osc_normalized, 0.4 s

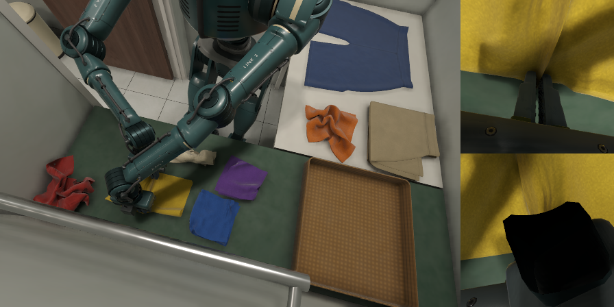R 513 -7 798, 28 9 -96, 30 -95 0, 2. L 626 27 798, 20 7 -98, -29 96 1, 5. Base. Camera 571 289 1530, -33 -13 -93, -48 88 5

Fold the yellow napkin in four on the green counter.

[-0.017, 0.002, 0.274, -0.009, 0.018, 0.016, 1.00, -0.022, 0.007, 0.268, -0.010, 0.009, 0.011, 1.00, 0.000, 0.000, 0.000]
